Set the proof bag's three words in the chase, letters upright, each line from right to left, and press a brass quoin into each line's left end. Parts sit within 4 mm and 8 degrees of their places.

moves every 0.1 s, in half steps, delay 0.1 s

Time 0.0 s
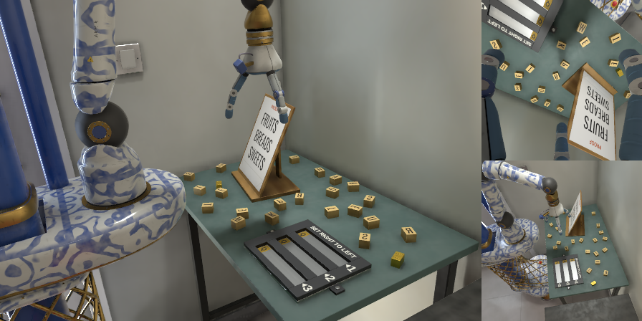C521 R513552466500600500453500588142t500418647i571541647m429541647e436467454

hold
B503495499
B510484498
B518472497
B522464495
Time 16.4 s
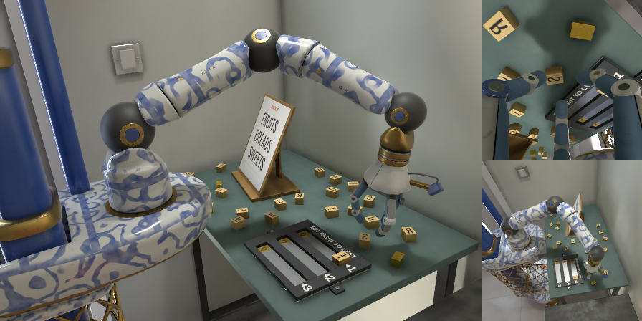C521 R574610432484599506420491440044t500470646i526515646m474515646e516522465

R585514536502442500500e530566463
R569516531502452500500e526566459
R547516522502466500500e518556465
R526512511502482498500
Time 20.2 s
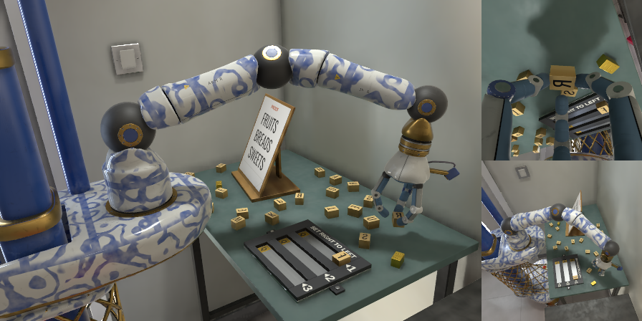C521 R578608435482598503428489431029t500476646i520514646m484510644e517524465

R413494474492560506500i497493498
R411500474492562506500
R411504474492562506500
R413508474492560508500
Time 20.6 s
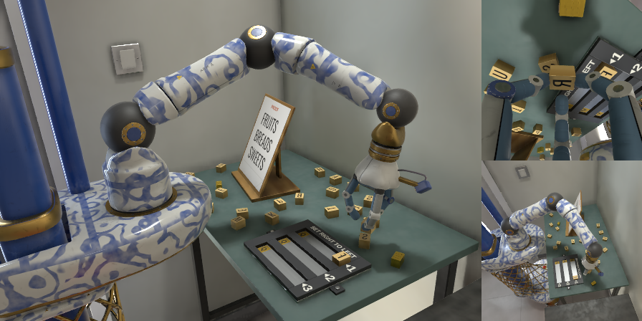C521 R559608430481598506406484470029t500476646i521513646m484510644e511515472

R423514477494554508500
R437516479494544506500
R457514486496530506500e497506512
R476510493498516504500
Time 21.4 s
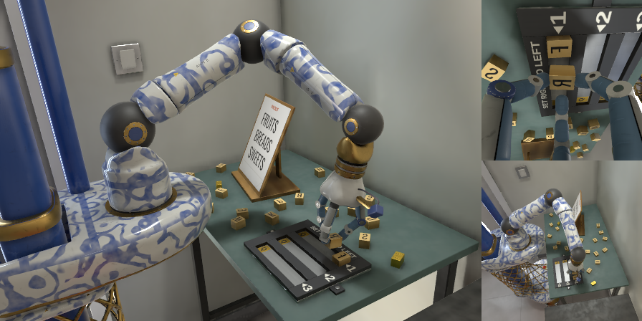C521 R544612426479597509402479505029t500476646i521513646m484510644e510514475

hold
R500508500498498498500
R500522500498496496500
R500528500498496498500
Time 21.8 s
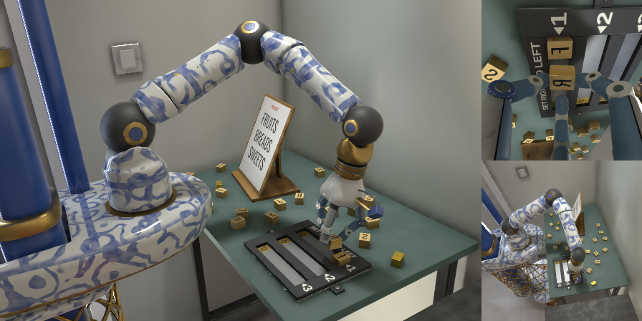C521 R544614426480598508402480504029t500476646i521513646m484510644e510515475

R500524500
R502518500500500498500
R504510502500500496500
R502506500502500492500
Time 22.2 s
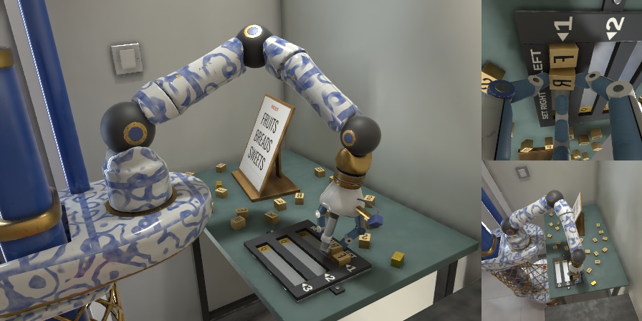C521 R544618426481598508402481503029t500476646i521513646m484510644e511517475

R496506498507500486500
R494506494509500484500
R496506494507500486500
R498504496504500490500
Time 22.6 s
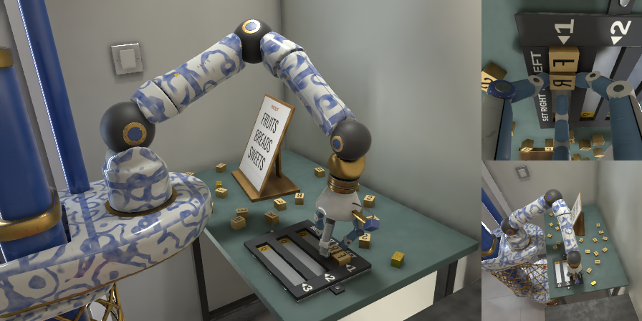C521 R544620425491599512400491502029t500476646i521513646m484510644e510513472

hold
hold
hold
Rt500502499i498497499
Rt500501500i499500500
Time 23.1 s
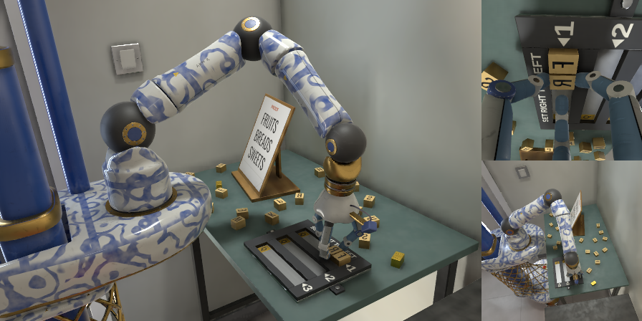C521 R544620425493599513400493502029t500476646i521513646m484510644e510512472

Rt500499500i501500500m499501500
Rt500498500i502501500m498501500
Rt500498500i502501500m497502500
Rt500497500i503501500m497502500
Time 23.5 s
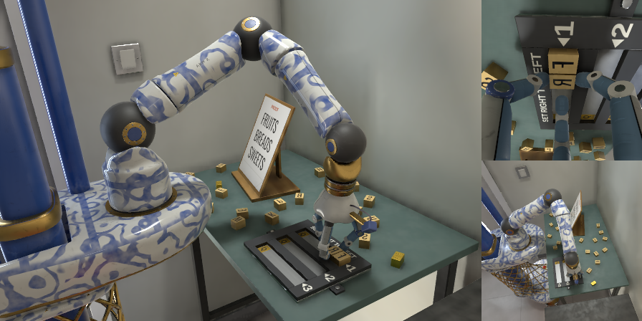C521 R544620425493599513400493502033t500474647i523515647m482511644e510512472

Rt500497500i503501500m497502500
hold
Ri502501500
hold
R500496500
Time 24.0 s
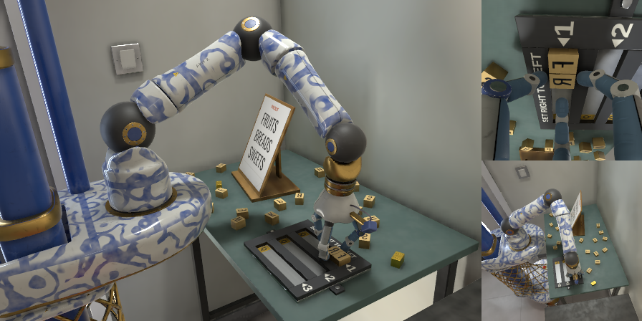C521 R544620425493599513400493502039t500471647i526516647m479512644e510512472

R500492500
R500484500502498500500t500499500m498501501
R502476502502494498500i500499500m496502502
R504472504502482496500m496502502
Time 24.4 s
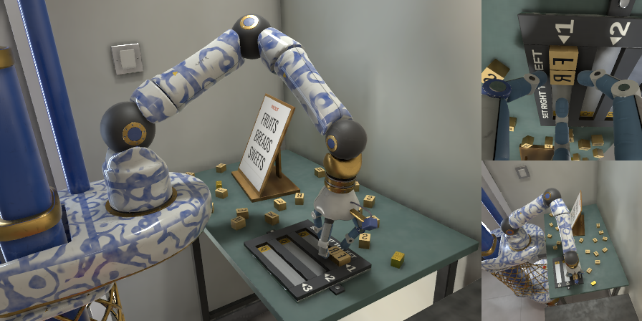C521 R544617425493599514400493501041t500471647i526516647m479513645e509511471

R508470508504468496500m496502501
R513474513506452494500m498501501e490484496
R519482517508436490500e494486492
R523488519509426488500
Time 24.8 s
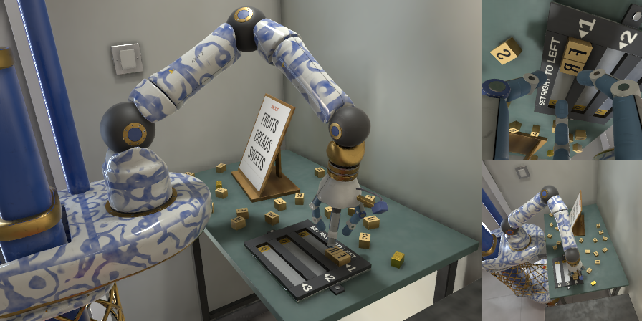C521 R547612428493599516406499467044t500470647i526515647m474515647e507506470

R521494519509422488500
R521496519511422486500
R523496519511422484500
R523496519511422484500
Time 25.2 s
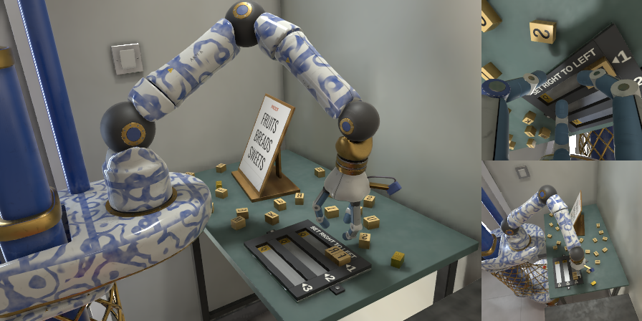C521 R551610432493598518440510421044t500470647i526515647m474515647e506503466

R523498521511422484500
R521498521511422484500e503498484
R521498519511422484500e503500486
R521498521511422482500e503498482
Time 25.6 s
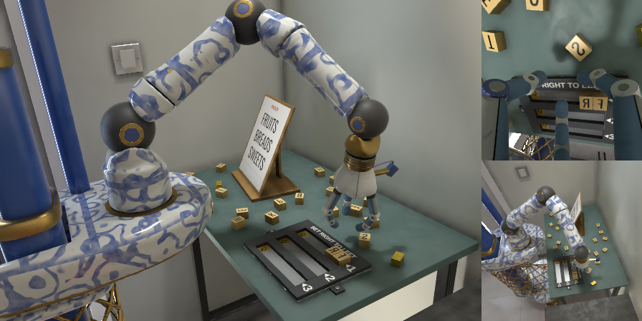C521 R556610437492597521495521402044t500470647i526515647m474515647e507502462

R523498519511422482500
R523500519511422480500
R523500519511424480500
R523500521511424480500
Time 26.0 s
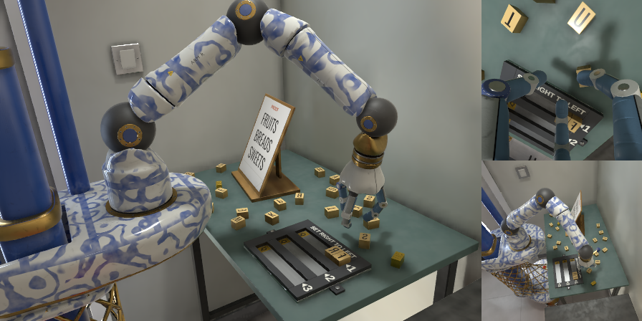C521 R561610441492597524551525418044t500470647i526515647m474515647e508502458

R521500521511422480500
R521502519511422478500
R523502519511424478500
R523502521511424478500e509508488
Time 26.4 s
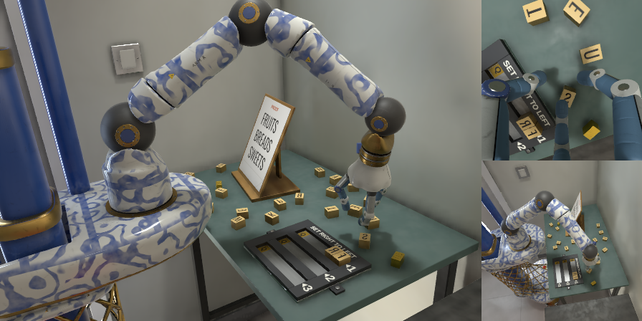C521 R566610445492596527590519461044t500470647i526515647m474515647e509503453

R521502521511424478500
R521502519511424476500
R521504519511424476500
R521504519511426476500
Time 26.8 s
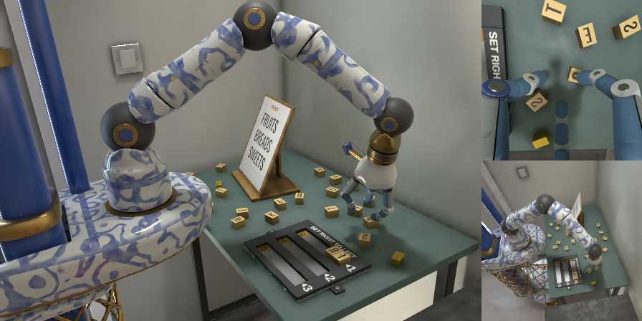C521 R570611450491595530598503518044t500470647i526515647m474515647e512505450

R521506519511428476500
R519506517509436478500
R515508515507446480500
R512508511507464486500
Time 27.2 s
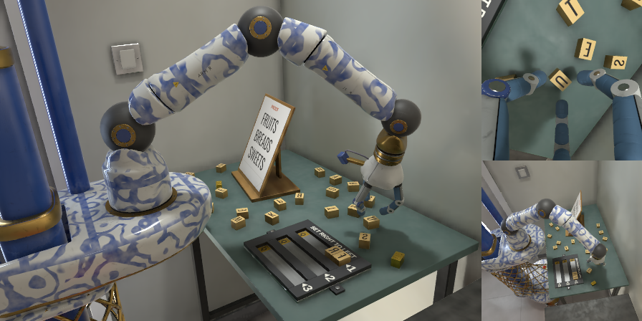C521 R575612454491594532579487560044t500470647i526515647m474515647e514508446

R506506504504480492500
R502504502
R500502502500498500500
hold
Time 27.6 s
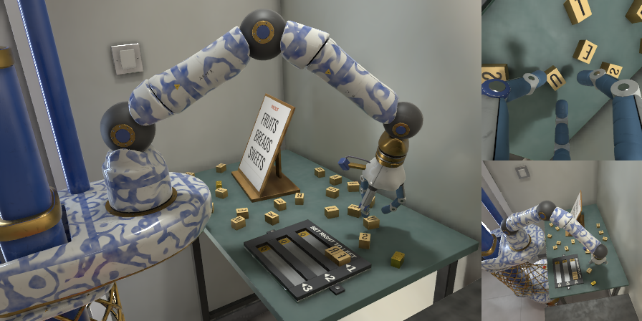C521 R575613454491594533572483567044t500470647i526515647m474515647e514509445

hold
hold
R498508504
R498518508500498500500
R498526510
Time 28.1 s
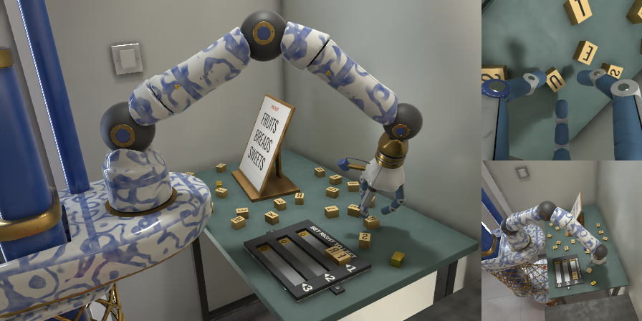C521 R575615455491594533572483568044t500470647i526515647m474515647e515510445

R497528512
R498524510
R498518506
R500510502
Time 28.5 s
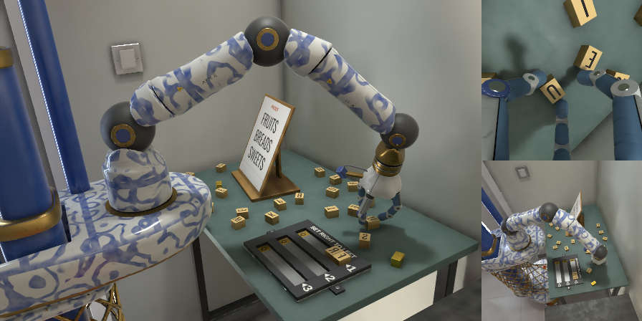C521 R575621457491594533571483568044t500470647i526515647m474515647e516513446

hold
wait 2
Rt500505500i496497500m504497500
hold
Rt500505500i496498500m505497500
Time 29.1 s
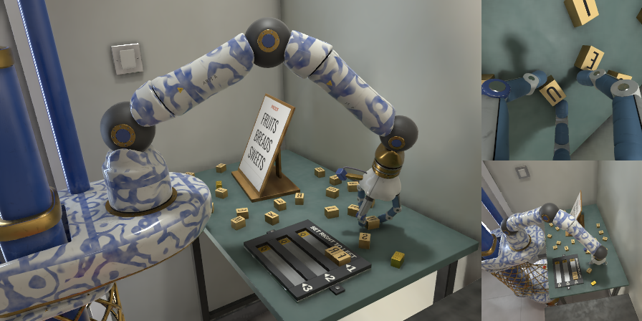C521 R575621457491594533572483568040t500472647i524514647m476514647e516513446

Rt500505500i495498500m505497500
Rt500500499i495498500m500500499
Rt500503499i497498499m504497498
Rt500505498i496498498m506495497
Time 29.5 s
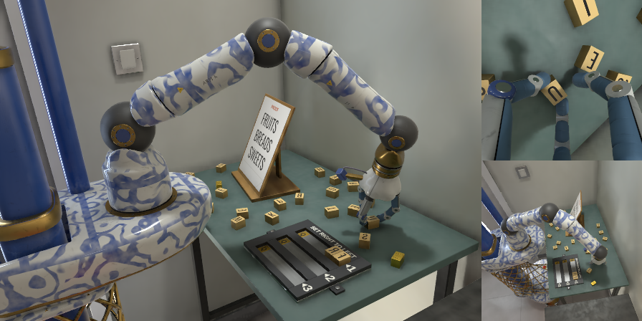C521 R575621457491594533572483568033t500475647i519511647m478514647e516513446

hold
R498496500i498498499
R498488500i499499499m505494498
R500478500e492488508
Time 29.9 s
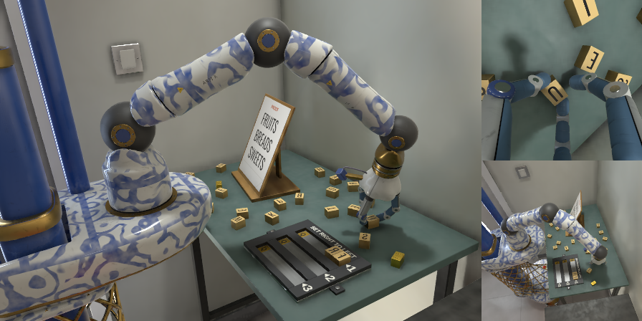C521 R574621457491594533572483568029t500476646i516510645m480514646e516513446

R500468500m504494498
R490460494500498500500
R477456481498494502500
R456462464498492506500
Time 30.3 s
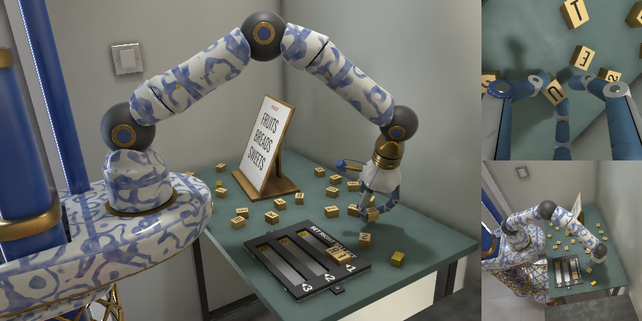C521 R573613456491594533571483568028t500476647i516509644m480513646e513506446

R430472445496488510500
R411484428495484512500
R399496420495480512500
R405506424495480514500
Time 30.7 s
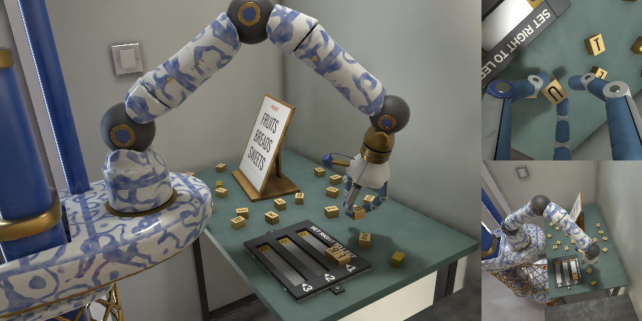C521 R557608444482594529565489575028t500476647i516509644m480513646e506498442

R421512437495484512500m503493498e491488488
R444512454498490510500
R467508475498494506500
R487504487
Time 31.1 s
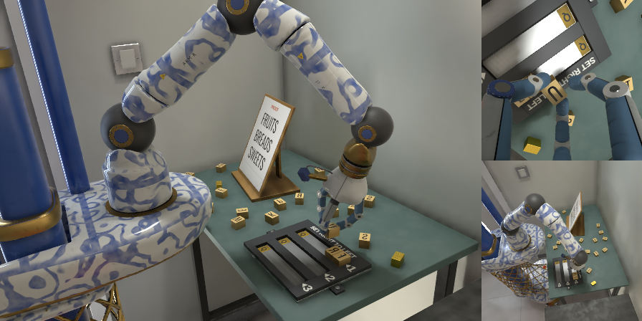C521 R542610431473593525558495581029t500475647i516509644m479513647e505496439

R496502496500498502500
hold
hold
hold
